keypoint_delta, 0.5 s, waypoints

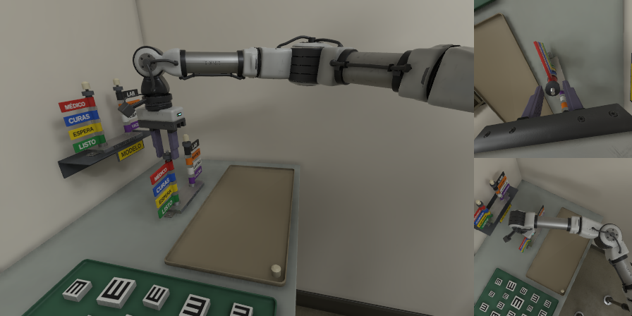R -196 212 570, -1 100 2, -93 -1 38, 38. Camera 381, -2 38 92, 100 5 0

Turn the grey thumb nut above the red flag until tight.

R500500502490499556511500434
